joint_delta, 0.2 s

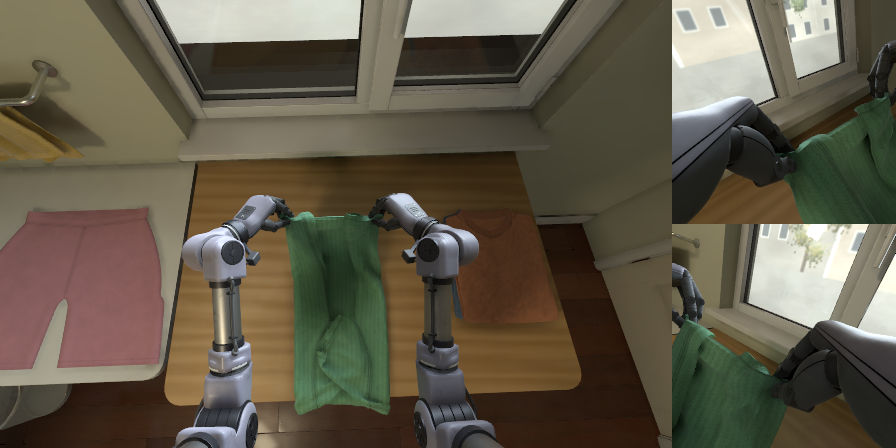R joints -1 -6 111 34 -63 -17, 500 -111 216, 18 48 -86, 90 26 34, 0, tips 15 36 124, 21 52 126, 5 52 127, -11 48 122, -28 49 109. L joints 0 -5 110 35 -63 -18, 506 113 217, 17 -49 -86, -90 28 -34, 1, tips 15 -38 124, 21 -54 127, 5 -53 126, -11 -47 122, -28 -49 109. Torso joints 661. Base. Camera 216 -2 909, 36 -1 -93, -4 -100 0

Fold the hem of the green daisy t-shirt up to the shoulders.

R523502474500504501499t505536482i499480490m500487493r501499500l500500500 L522503476502504501499t504465482i498523490m500511494r500500500l500500500 B488499500
